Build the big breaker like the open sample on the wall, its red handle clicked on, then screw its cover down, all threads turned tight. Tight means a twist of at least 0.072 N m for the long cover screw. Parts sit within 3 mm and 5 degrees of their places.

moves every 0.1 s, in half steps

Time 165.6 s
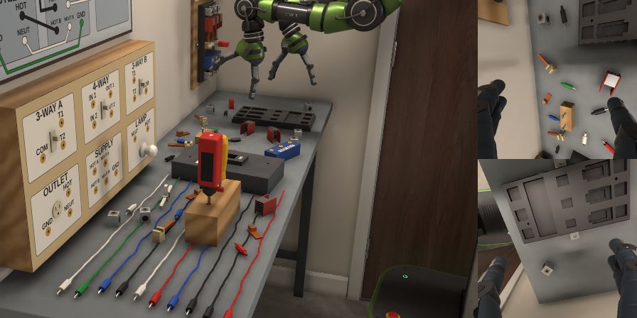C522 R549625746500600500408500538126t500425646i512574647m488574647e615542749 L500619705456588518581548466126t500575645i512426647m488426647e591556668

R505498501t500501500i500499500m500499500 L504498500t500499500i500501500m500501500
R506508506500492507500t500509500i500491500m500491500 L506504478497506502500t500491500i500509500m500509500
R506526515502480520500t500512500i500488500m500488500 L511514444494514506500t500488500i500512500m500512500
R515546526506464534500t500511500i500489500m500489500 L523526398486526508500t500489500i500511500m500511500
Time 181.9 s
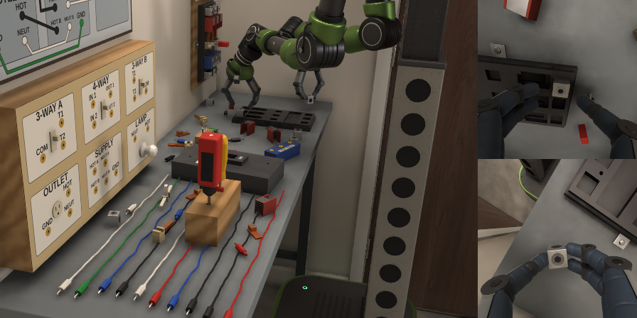C522 R567645765504598483409497460020t500482645i512519646m488519646e610578708 L508642728509599514403505523049t500534645i512468646m488468646e556578639

R499480498498492501500 L585446431491484501500
R493464497498480501500 L603468415489480502500
R479464480497458495500 L614490406488478503500
R467474457497434490500 L616502402488478503500
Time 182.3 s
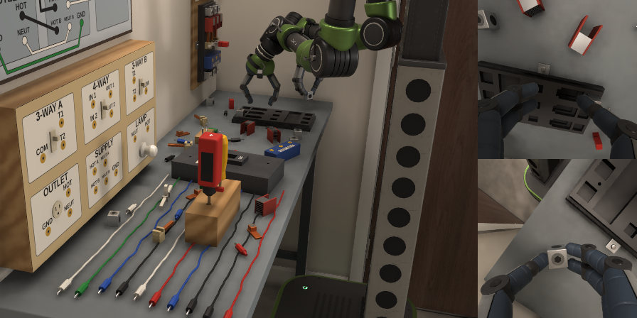C522 R565640764508598482415497447020t500482645i512519646m488519646e611577708 L525636714506599510401505512049t500534645i512468646m488467646e563580626

R472486421498416492500 L617510404487478501500
R488492393499408498500 L616514405488478500500
R508500377499408505500 L612522410488478500500
R518510375497414511500 L606530413489480502500
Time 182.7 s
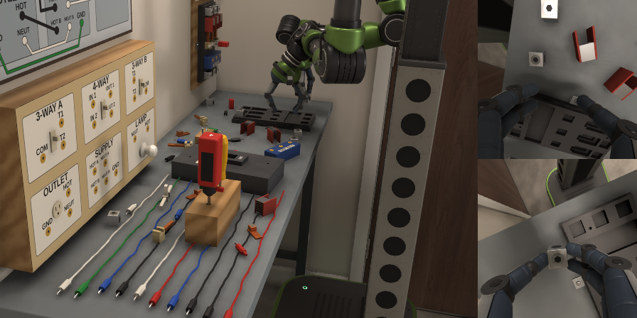C522 R562639747517598489452498412020t500482645i512519646m488519646e624575714 L543639699504600504400504499049t500534645i512468646m488467646e567580613

R521530403497434511500 L583540432492484502500
R515544440498460508500 L557548454494490501500
R508542474498482504500 L526540477
R501526490
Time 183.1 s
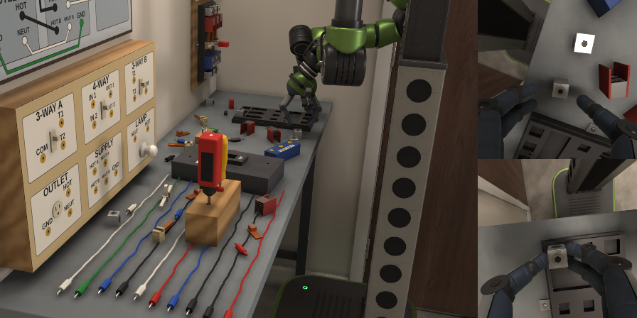C522 R565645738516598492474496403020t500482645i512519646m488519646e635570724 L552645692503600501400503493049t500534645i512468646m488467646e566580607

L501508497
R501502497498500501500
hold
R502498499
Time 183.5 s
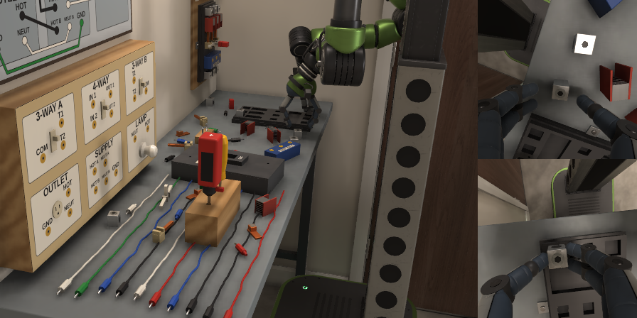C522 R565646737515598491475495403020t500482645i512519646m488519646e635570724 L552646691503600501400503493049t500534645i512468646m488467646e566580607

hold
Lt500499500m500501500
R497500502 Lt500495500i500503500m500503500
R494500501 Lt500499500i500500501m500501500
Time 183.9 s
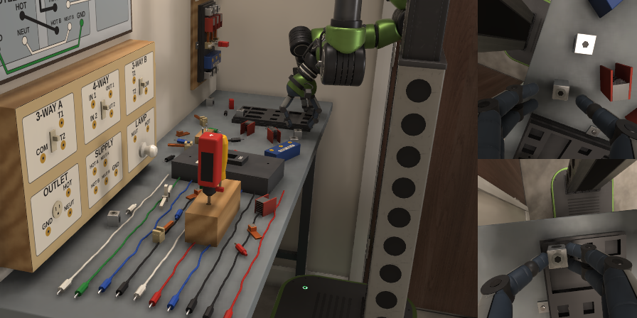C522 R564646738515598491474495403020t500482645i512519646m488519646e635570724 L552646691503600501400503493046t500531645i512469646m488469646e566580607

R496500500502500499500 Lt500496500i500503500m500503500
R497500499 Lt500499500i500500501m500501500
R500504500 Lt500496499i500503499m500503499
R500506500 Lt500501500i500501500m500501500
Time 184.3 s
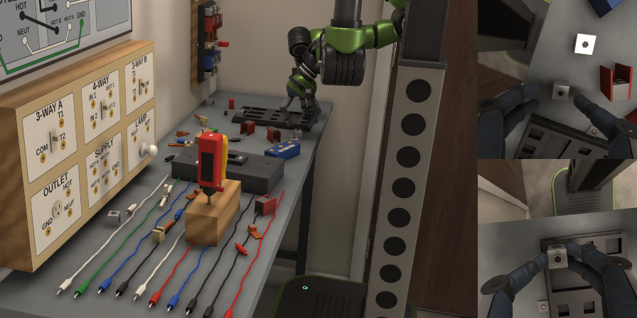C522 R564646738516598492475496403020t500482645i512519646m488519646e635571724 L552646691503600501400503493041t500529645i512470646m488471646e566580607

R500508500
R500508500
R500510500
R500508500
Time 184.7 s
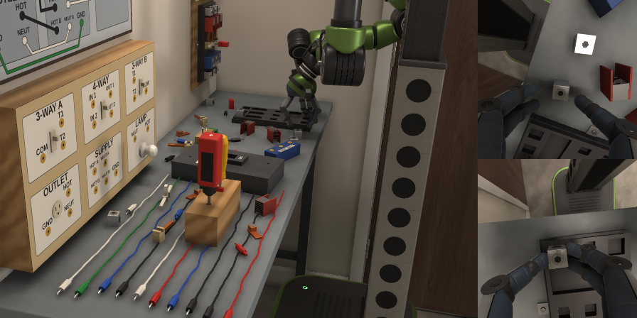C522 R564648738516598492474496403020t500482645i512519646m488519646e634571724 L552646691503600501400503493043t500531645i512470646m488471646e566580607

hold
hold
hold
R502500499 L498512501500502500500t500497500i500503500m500503500
L497524502500504500500t500495500i500505500m500505500
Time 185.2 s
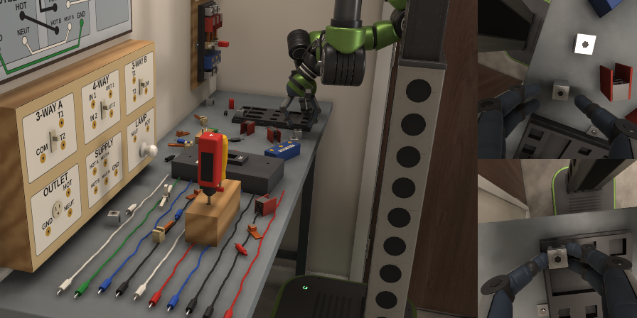C522 R564648738516598492474496403020t500482645i512519646m488519646e634571724 L552646691503600501400503493042t500530645i512471646m488471646e566580607

Rt500506499i500493498m500493498 L497532502500506500500
L498532501t500496500i500505500m500504500
L500524500t500496500i500505500m500504500
Lt500496500i500505500m500504500
